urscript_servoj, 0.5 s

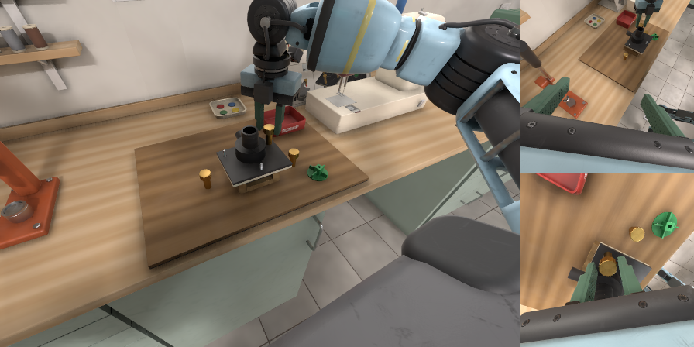R joints 130 43 -92 86 -81 97 97, 565 -267 1025, 1 0 -100, -80 -60 -1, 33. L joints 116 50 -32 100 -74 98 -14, 484 241 1275, 37 -65 -67, -92 -36 -16, 110. Torso joints 401. Base. Head -29 45. Camera 187 -39 1309, 63 -34 -70, -48 -88 0
servoj([2.2722, 0.7458, -1.6141, 1.5008, -1.4149, 1.6854, 1.6886]) # right
rq_move(179) # right
servoj([2.0239, 0.8693, -0.5525, 1.7391, -1.2903, 1.7141, -0.2511]) # left
rq_move(0) # left
set_torso([0.401])
set_base([0.000, 0.000, 0.0000])
set_head([-0.4976, 0.7790])

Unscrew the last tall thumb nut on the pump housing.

servoj([2.3267, 0.7411, -1.6732, 1.4976, -1.3757, 1.6636, 2.6517]) # right
servoj([2.0449, 0.8623, -0.5526, 1.7294, -1.2891, 1.7237, -0.2464]) # left
set_torso([0.397])
